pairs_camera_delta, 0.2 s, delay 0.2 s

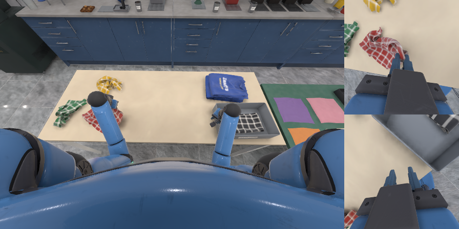R 296 35 781, 1 24 97, 75 64 -16, 35. L -378 -62 736, -19 3 98, 96 21 18, 13. Base. Head 0 62. Camera 867, 0 -47 -88

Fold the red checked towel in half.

R: position x=+0 y=+0 z=+0 | L: position x=+43 y=-35 z=-30 rotation rx=+5.6 ry=+1.9 rz=+14.0 grip=-6 | base forward=+0 left=+0 turn_left=+0.0
